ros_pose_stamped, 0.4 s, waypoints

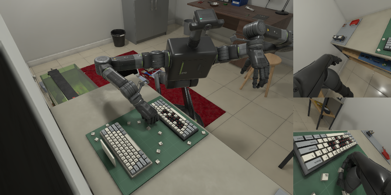R 451 -309 9, 0 0 -100, 56 83 0, 4, tips 18 32 107, 18 59 108, 6 43 74, -10 40 65, -22 39 59. L 458 171 244, 0 0 -100, -100 0 0, 96, tips 15 12 123, 21 -106 124, 4 -106 125, -13 -107 122, -28 -104 102. Base. Camera 1112 -401 754, -75 9 -65, 13 99 -2
right_pose: {position: {x: 0.4508, y: -0.3086, z: 0.0091}, orientation: {x: 0.291, y: 0.957, z: -0.002, w: 0.000}}
right_gripper: {position: 0.0042}
right_thumb: {thumb_x: 0.0176, thumb_y: 0.0317, thumb_z: 0.1067}
right_index: {index_x: 0.0184, index_y: 0.0588, index_z: 0.1081}
right_middle: {middle_x: 0.0058, middle_y: 0.0431, middle_z: 0.0736}
right_ring: {ring_x: -0.0097, ring_y: 0.0400, ring_z: 0.0654}
right_little: {little_x: -0.0215, little_y: 0.0391, little_z: 0.0593}
left_pose: {position: {x: 0.4575, y: 0.1712, z: 0.2438}, orientation: {x: -0.708, y: 0.706, z: -0.001, w: 0.001}}
left_gripper: {position: 0.0960}
left_thumb: {thumb_x: 0.0151, thumb_y: 0.0120, thumb_z: 0.1231}
left_index: {index_x: 0.0211, index_y: -0.1057, index_z: 0.1242}
left_middle: {middle_x: 0.0040, middle_y: -0.1062, middle_z: 0.1253}
left_ring: {ring_x: -0.0125, ring_y: -0.1069, ring_z: 0.1215}
left_little: {little_x: -0.0281, little_y: -0.1044, little_z: 0.1022}
base: {forward: 0.0000, left: 0.0000, turn_left: 0.000}

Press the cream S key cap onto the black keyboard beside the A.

right_pose: {position: {x: 0.4763, y: -0.2500, z: 0.0422}, orientation: {x: 0.089, y: 0.996, z: -0.002, w: 0.000}}
right_gripper: {position: 0.0004}
right_thumb: {thumb_x: 0.0176, thumb_y: 0.0347, thumb_z: 0.1057}
right_index: {index_x: 0.0185, index_y: 0.0564, index_z: 0.1070}
right_middle: {middle_x: 0.0066, middle_y: 0.0432, middle_z: 0.0683}
right_ring: {ring_x: -0.0097, ring_y: 0.0410, ring_z: 0.0611}
right_little: {little_x: -0.0207, little_y: 0.0401, little_z: 0.0550}
left_pose: {position: {x: 0.4577, y: 0.1710, z: 0.2437}, orientation: {x: -0.708, y: 0.706, z: -0.001, w: 0.002}}
base: {forward: -0.0001, left: 0.0002, turn_left: 0.000}
